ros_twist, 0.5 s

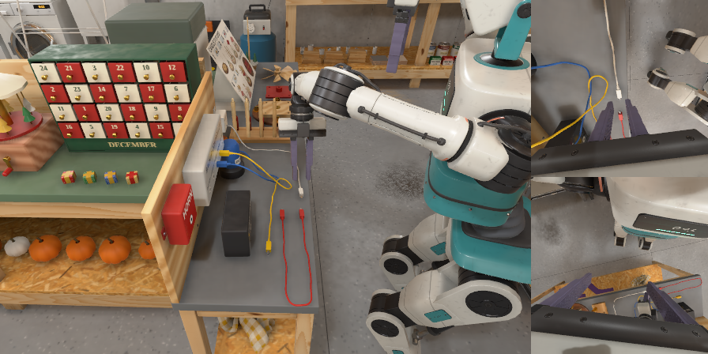R 282 -116 368, 0 0 -100, 0 100 0, 128. L 461 80 68, -14 31 -94, -91 -42 0, 28. Base. Camera 224 845 696, 33 -71 -62, -92 -40 -2

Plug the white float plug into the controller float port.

right_twist: {linear: {x: 0.000, y: 0.000, z: 0.000}, angular: {x: 0.00, y: 0.00, z: 0.00}}
right_gripper: {position: 0.128}
left_twist: {linear: {x: -0.001, y: -0.001, z: -0.078}, angular: {x: 0.00, y: 0.02, z: 0.01}}
left_gripper: {position: 0.028}
cmd_vel: {linear: {x: 0.000, y: 0.000}, angular: {z: 0.000}}
